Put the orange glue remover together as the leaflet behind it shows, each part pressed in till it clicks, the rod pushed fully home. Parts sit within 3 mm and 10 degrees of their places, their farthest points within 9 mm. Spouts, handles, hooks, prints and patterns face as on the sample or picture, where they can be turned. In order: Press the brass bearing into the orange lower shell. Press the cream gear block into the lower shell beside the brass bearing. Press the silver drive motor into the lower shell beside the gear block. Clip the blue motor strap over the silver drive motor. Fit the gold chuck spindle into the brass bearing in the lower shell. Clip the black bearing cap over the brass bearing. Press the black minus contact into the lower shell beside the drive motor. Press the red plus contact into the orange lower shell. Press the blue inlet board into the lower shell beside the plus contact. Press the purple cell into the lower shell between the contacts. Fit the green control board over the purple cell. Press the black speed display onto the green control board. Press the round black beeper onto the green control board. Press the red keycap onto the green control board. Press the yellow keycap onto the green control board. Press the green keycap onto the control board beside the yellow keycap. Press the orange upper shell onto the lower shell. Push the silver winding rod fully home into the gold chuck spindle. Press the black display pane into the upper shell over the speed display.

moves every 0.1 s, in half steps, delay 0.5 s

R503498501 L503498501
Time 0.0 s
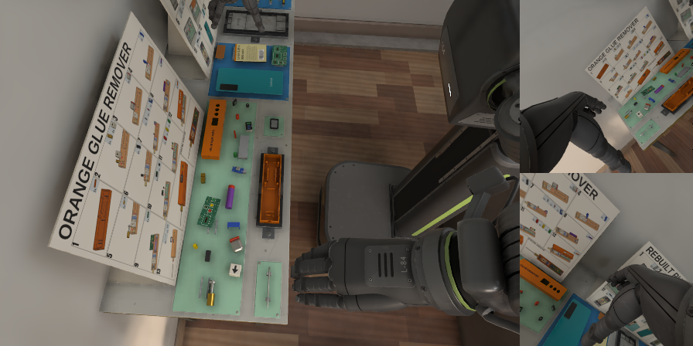C563 R494620396500600500401500513081t513490603i518589604m503590605r489590602l476588586e561566454 L528596266500600500599500486081t513510603i518411604m503410605r489410602l476412586e620574248

hold
R503500501
Re497496499 L503500503e500494500
Re496494499 Le502488499
Re496488499 Le504484499
Re494486500 Le504480499
Re494484500 Le504476499
R503500501e492482501 L503498501e506472500
Re491480499 L503500501e506468500
Re491476499 Le506462500
Re489474500 Le506458500
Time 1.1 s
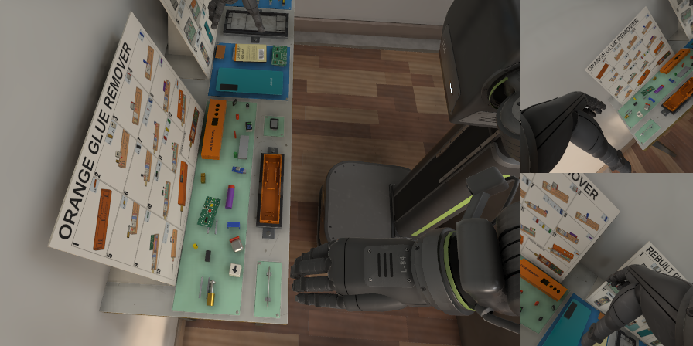C563 R494620395500600500401500513081t513490603i518589604m503590605r489590602l476588586e561565454 L528596266500600500599500486081t513510603i518411604m503410605r489410602l476412586e621572248

Re489472498 Le506454500
Re489472498 Le506452498
Re487472498 Le504450499
Re486470496 Le502446499
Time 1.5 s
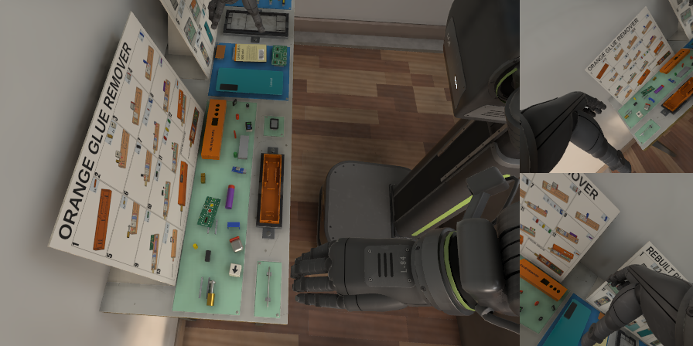C563 R494620395500600500401500513081t513490603i518589604m503590605r489590602l476588586e560563454 L528596266500600501599500486081t513510603i518411604m503410605r489410602l476412586e622568248

Re486470496 Le502444499
Re488470496 Le499444498
R503500503e488470496 Le497444499
Re487472494 Le495446498
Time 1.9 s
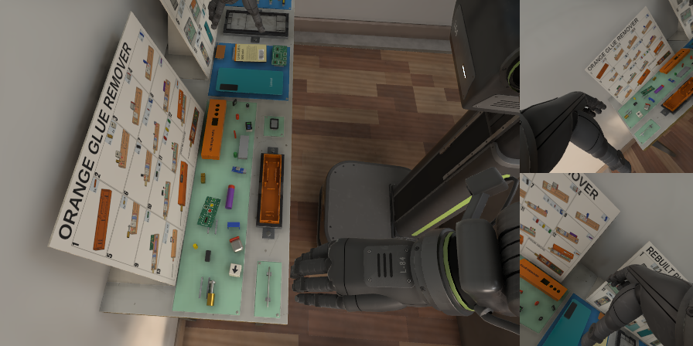C563 R494620395500600500401500513081t513490603i518589604m503590605r489590602l476588586e559558454 L528596266500600501599500486081t513510603i518411604m503410605r489410602l476412586e623561248

Re487472494 Le495446498
Re487474494 Le492446496
Re487474494 Le490444497
Re488474491 Le488444496
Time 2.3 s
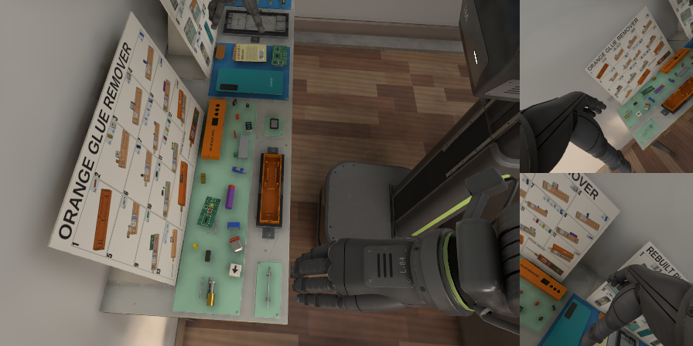C563 R494620395500600500401500513081t513490603i518589604m503590605r489590602l476588586e556552454 L528596266500600500599500486081t513510603i518411604m503410605r489410602l476412586e624551248

Re488474491 Le486444496
Re488476491 Le486446496
Re490476491 Le483448495
Re490478491 Le483450495
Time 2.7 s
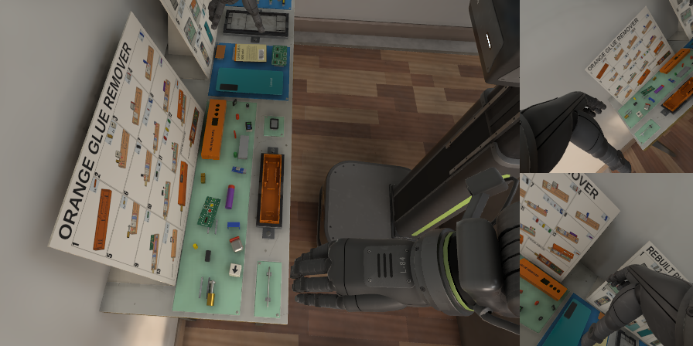C563 R494620396500600500401500513081t513490603i518589604m503590605r489590602l476588586e555549453 L528596266500600501599500486081t513510603i518411604m503410605r489410602l476412586e624545248

Re490478491 L503496501e483452493
R503498501e490478491 Le481452494
Re492478490 Le478454493
Re492482490 Le481460494
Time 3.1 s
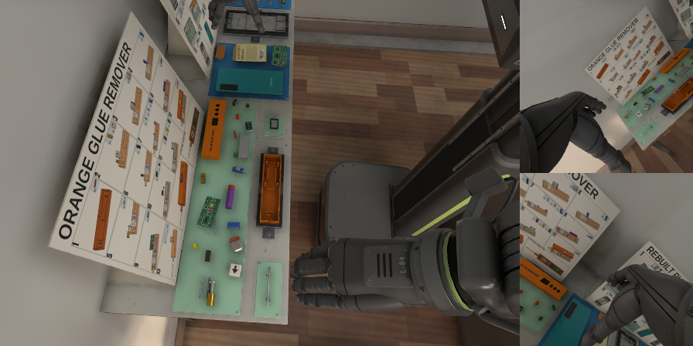C563 R494620396500600500401500513081t513490603i518589604m503590605r489590602l476588586e553544452 L528596266500600500599500486081t513510603i518411604m503410605r489410602l476412586e622534247

Re495484491 Le483466495
Re495488493 Le485474495
hold
R503496503e498492494 Le490484497
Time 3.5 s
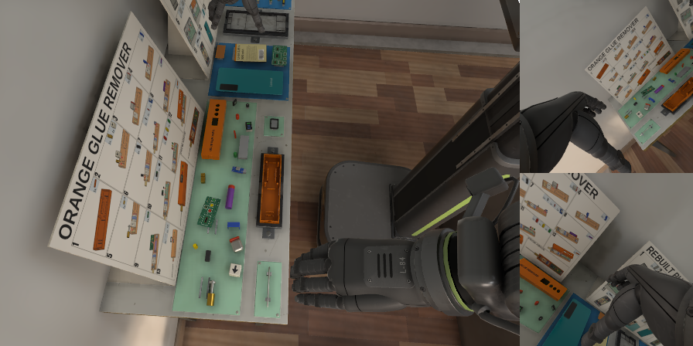C563 R494620396500600500401500513081t513490603i518589604m503590605r489590602l476588586e552540451 L528596266500600501599500486081t513510603i518411604m503410605r489410602l476412586e619526246

Re498492494 L503496503e490486497
hold
R503496501
hold
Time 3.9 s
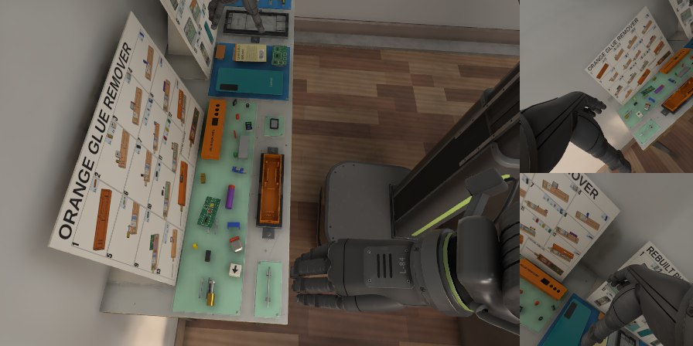C563 R494620396500600500401500513081t513490603i518589604m503590605r489590602l476588586e551538450 L528596266501600501599500486081t513510603i518411604m503410605r489410602l476412586e617521246

hold
hold
L502500506
L498510518499506496500
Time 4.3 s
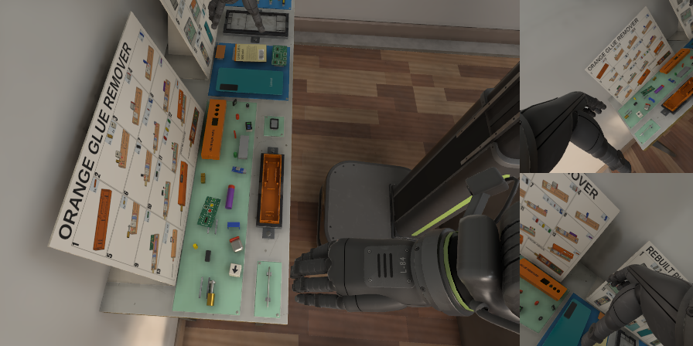C563 R494620396500600500401500513081t513490603i518589604m503590605r489590602l476588586e551537449 L528596266500600500599500486081t513510603i518411604m503410605r489410602l476412586e616520246

L492532545497514492500e455518492
L488558581495522487500e425534490
L487588619495530485500e399562489
L490610652497532486500e384598494
L499624678503530490500e388636501
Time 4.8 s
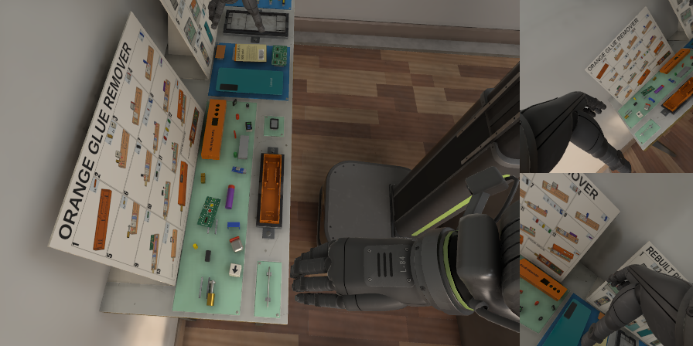C563 R494620396500600500401500513081t513490603i518589604m503590605r489590602l476588586e551537449 L527596267501600500599499486081t513510603i518411604m503410605r489410602l476412586e616520245

L514626692511520494500e407666511
L526616690519508500500e440688523
L534598675525492506500e476694536
L536576644529476509500e515684543
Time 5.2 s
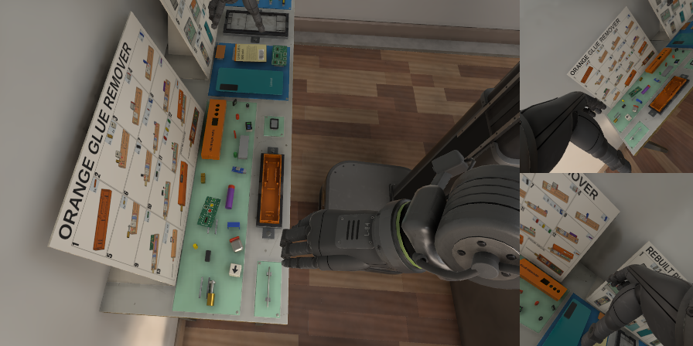C563 R494620396500600500401500513081t513490603i518589604m503590605r489590602l476588586e551537449 L526605278507600498596492475081t513510603i518411604m503410605r489410602l476412586e607524244

L534558609529466509500e544662546
L528540575523462507500e556632544
L521528543517466505500e554596538
L514516523510476503500e539560527
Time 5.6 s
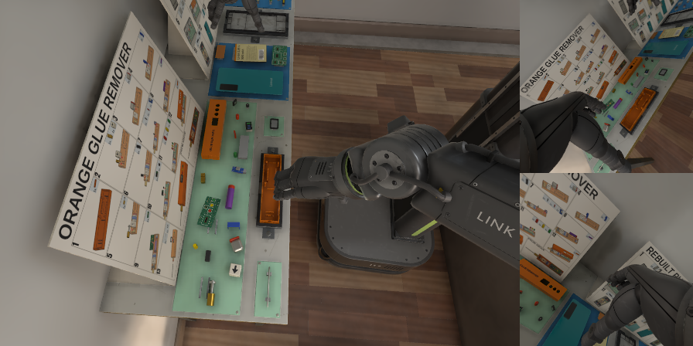C563 R494620396500600500401500513081t513490603i518589604m503590605r489590602l476588586e551537449 L527627310511599503593491464081t513510603i518411604m503410605r489410602l476412586e590554246

hold
hold
hold
hold
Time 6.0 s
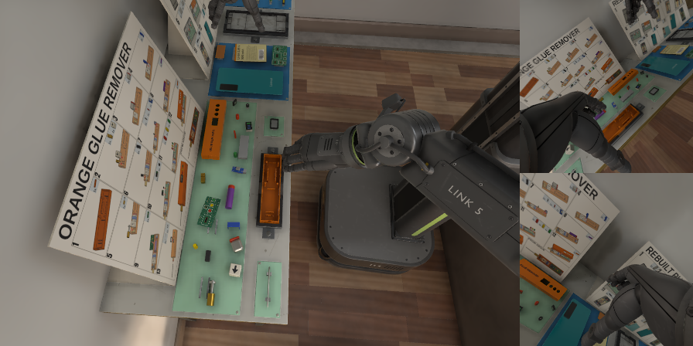C563 R494620396500600500401500513081t513490603i518589604m503590605r489590602l476588586e551537449 L531634324506598517598498479081t513510603i518411604m503410605r489410602l476412586e595572251

hold
hold
L503498503
L506496504
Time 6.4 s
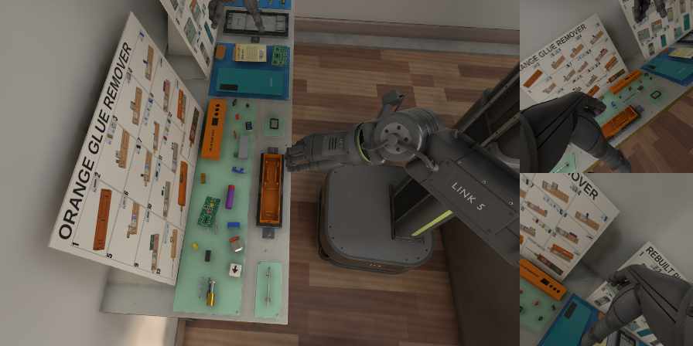C563 R494620396500600500401500513081t513490603i518589604m503590605r489590602l476588586e550537449 L532636326503598520599499486081t513510603i518411604m503410605r489410602l476412586e600579254

hold
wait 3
R508502497497502499500
R521514486487506492500
R543530466467514480500
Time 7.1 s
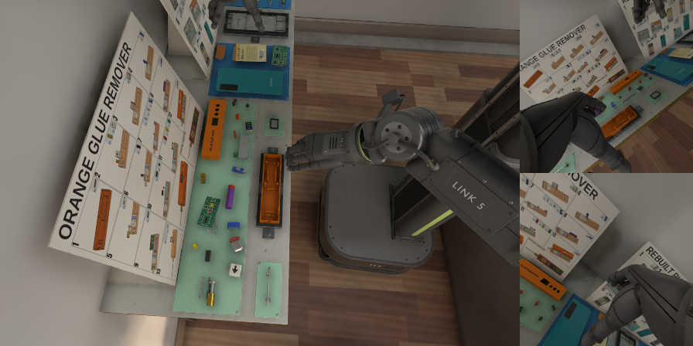C563 R494620396500600500401500513081t513490603i518589604m503590605r489590602l476588586e550537449 L533635326503598520599500486081t513510603i518411604m503410605r489410602l476412586e600579255

R570544440446526466500
R597550413423540449500
R618544389402558432500
R630524374384574416500e537612544
R627494371371592399500e555630553
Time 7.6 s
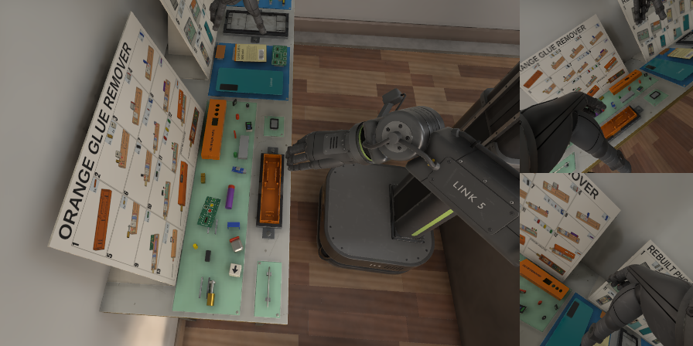C563 R495621394502600497401503515081t513490603i518589604m503590605r489590602l476588586e551537449 L533635326503598520599500486081t513510603i518411604m503410605r489410602l476412586e600579254

R605458383362610383500e574640559
R572420409353628363500e594642563
R525384451340648340500e614636564
R479368514331662313500e633626566
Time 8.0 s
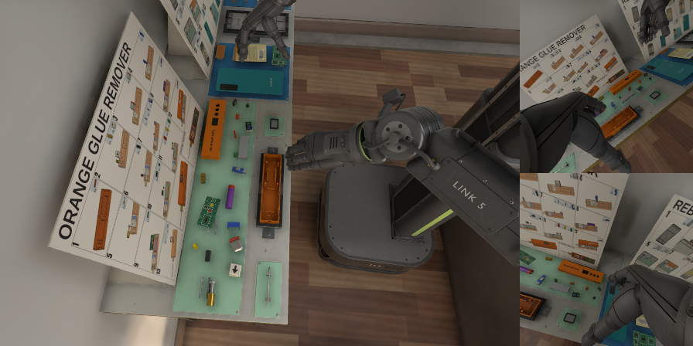C563 R510628379523587456411537528081t513490603i518589604m503590605r489590602l476588586e552547453 L533635326503598520599500486081t513510603i518411604m503410605r489410602l476412586e600579254

R439384587324666294500e650612566
R423428661323664284500
R430486719323658284500
R461544751324652293500e679556556
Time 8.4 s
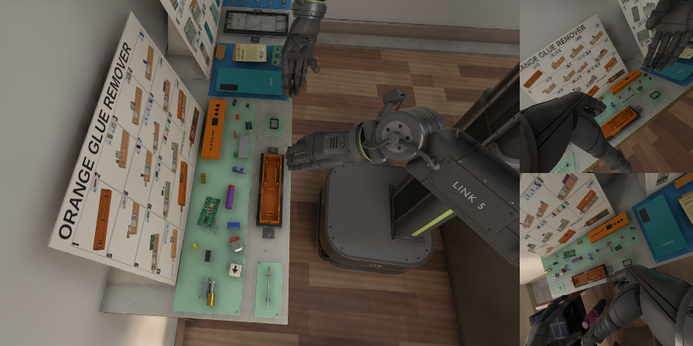C563 R526620359512517402470594513081t513490603i518589604m503590605r489590602l476588586e561566461 L533635326503598520599500486081t513510603i518411604m503410605r489410602l476412586e600580254

R505586757328646306500e675534551
R550610741339642325500
R588616711354636343500
R616608675371628361500
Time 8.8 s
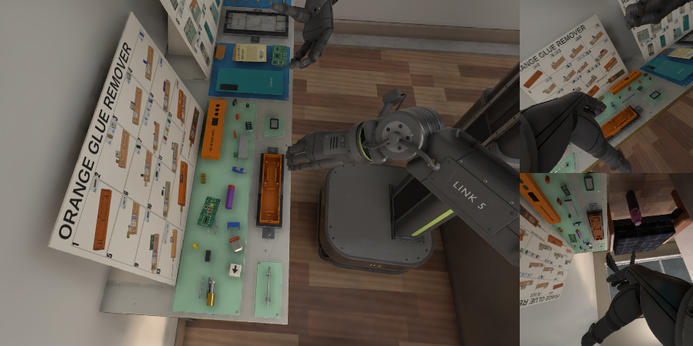C563 R514601371419476446536553423081t513490603i518589604m503590605r489590602l476588586e581583471 L533635326503598520599500486081t513510603i518411604m503410605r489410602l476412586e600580254

R631592639392618379500e609466532
R632572604412606395500e590464528
R624554575434590413500e571466522
R607538552450572431500e551468518
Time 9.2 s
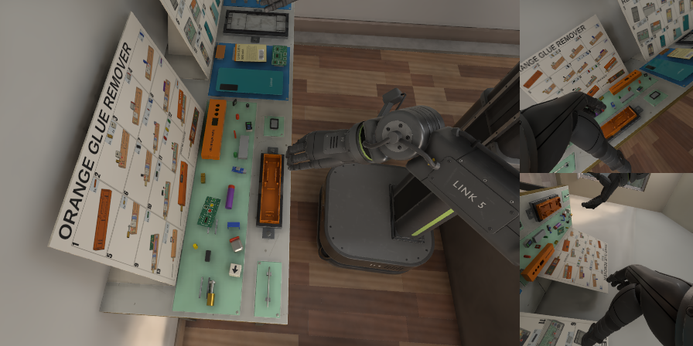C563 R513616412417556506466460415081t513490603i518589604m503590605r489590602l476588586e607589480 L533635327503598520599500486081t513510603i518411604m503410605r489410602l476412586e600580254

R583524532465554449500e536474513
R555514519477534466500e522482509
R531506510489520481500
hold
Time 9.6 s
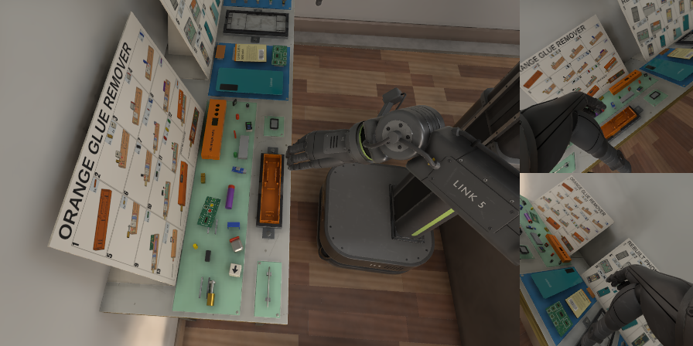C563 R534631433472596495406471480081t513490603i518589604m503590605r489590602l476588586e625585486 L533635327503598520599500486081t513510603i518411604m503410605r489410602l476412586e600580255

hold
hold
hold
hold
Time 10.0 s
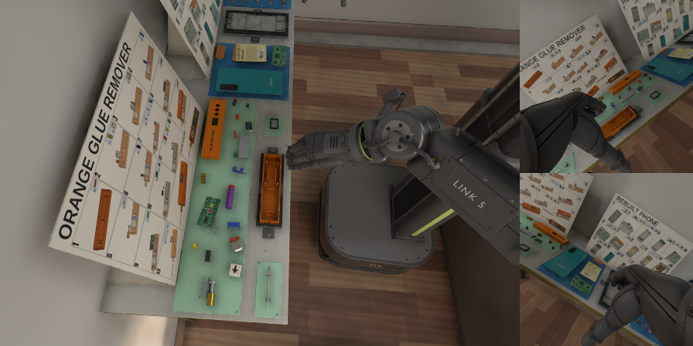C563 R547635438495598480401497511081t513490603i518589604m503590605r489590602l476588586e632580488 L533635327503598520599500486081t513510603i518411604m503410605r489410602l476412586e599580255

hold
R504498499
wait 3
B501501500
B504507501
B509517503
B515529505
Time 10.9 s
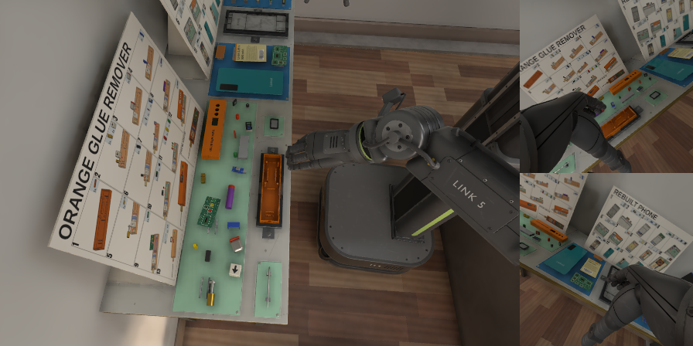C563 R548635438497598479401500514081t513490603i518589604m503590605r489590602l476588586e633580488 L533635327503598520599500486081t513510603i518411604m503410605r489410602l476412586e599580255

B521540507
B525549509
B528555510
B530558510
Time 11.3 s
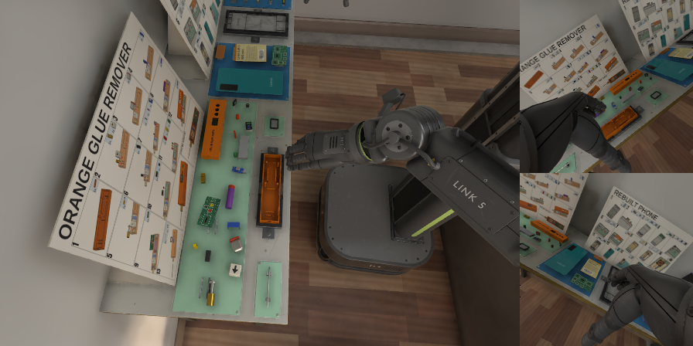C563 R547635437497598479401500514081t513490603i518589604m503590605r489590602l476588586e632580488 L532635326503598520599500486081t513510603i518411604m503410605r489410602l476412586e599580254

B530558510
B528556509
B526551509
L505498502501500502500 B523544507
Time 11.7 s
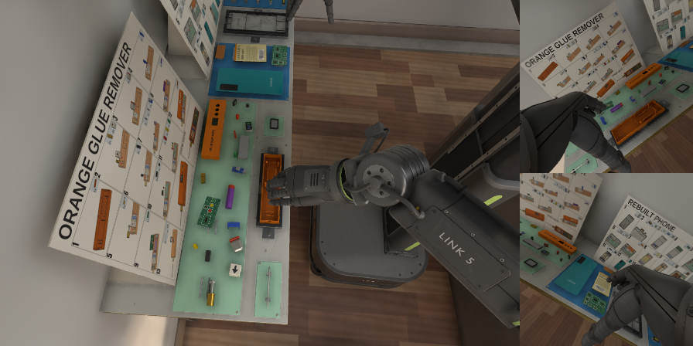C563 R534635418497598479401500512081t513490603i518589604m503590605r489590602l476588586e620580473 L522635307503598520599500489081t513510603i518411604m503410605r489410602l476412586e591579239

B518534506
B512523504
B505511502
hold
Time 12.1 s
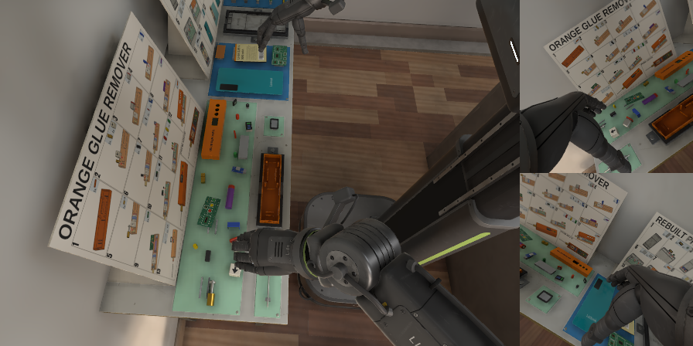C563 R515635390498598480400500509081t513490603i518589604m503590605r489590602l476588586e598580446 L506635278502598521600499492081t513510603i518411604m503410605r489410602l476412586e577580210

hold
hold
hold
hold
